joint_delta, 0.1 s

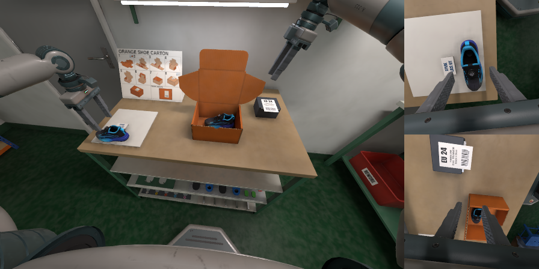R joints 107 31 -92 59 -67 97 -56, 737 -239 281, -3 26 -97, -100 4 4, 44. L joints 102 73 -97 103 94 -92 -59, 535 502 124, 0 -1 -100, -100 -2 0, 79. Torso joints 674. Base. Head 6 49. Camera 134 10 547, 65 6 -75, 10 -100 0

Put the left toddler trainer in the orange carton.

R500500500499500500499500 L499503500496493499494500 B500500500
